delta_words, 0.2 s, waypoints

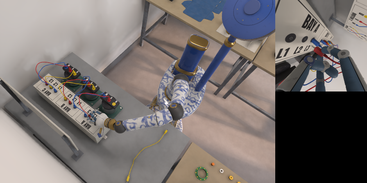R -198 1286 510, -78 47 42, -41 -88 22, 19, tips 0 28 100, 12 2 145, -12 3 144. Base. Camera 1488, 7 87 48, 100 -8 0

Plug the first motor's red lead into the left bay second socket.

R right 2 down 9 near 2 tipnear 2 tipleft 2 close 15t500500500i486499494m513499494 B500500500
